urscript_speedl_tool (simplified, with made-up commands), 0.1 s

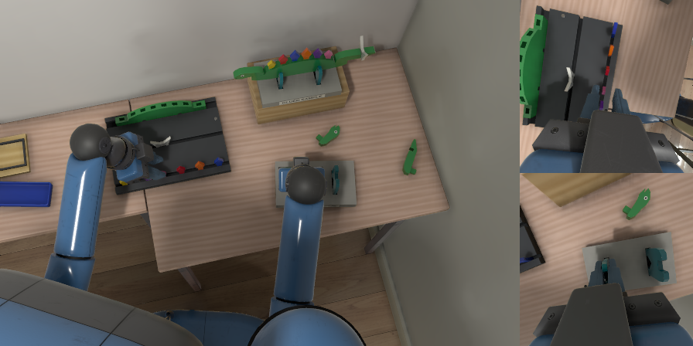R 97 1272 419, 0 92 40, 100 0 1, 11. L -222 1253 429, 41 91 9, 21 0 -98, 26. Base. Camera 1336, 1 95 32, 100 -1 0

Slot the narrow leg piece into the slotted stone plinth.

right: speedl(in_tool([-0.012, -0.001, 0.018, 0.00, 0.00, 0.00]), a=5)
right: rq_move(255)
left: speedl(in_tool([0.000, 0.000, 0.000, 0.00, 0.00, 0.00]), a=5)
left: rq_move(183)
set_base([0.000, 0.000, 0.00])
